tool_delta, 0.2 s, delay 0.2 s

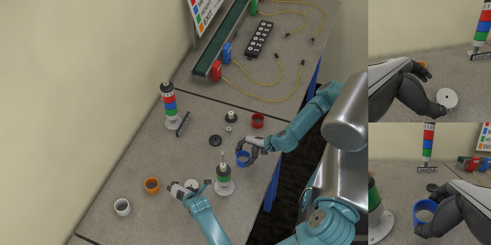R 92 1482 943, -48 84 -26, -47 0 88, 52, tips 15 10 124, 21 77 125, 4 77 125. L -138 1471 809, 20 79 58, 94 0 -33, 70, tips 15 -4 124, 21 -89 125, 4 -90 125. Base. Camera 1554, -8 79 61, 100 10 0

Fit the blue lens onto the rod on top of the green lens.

R565496424506500492485t501512499i500493499m500494499 L500500500500500500501t500501500i500500500m500500500 B500500500
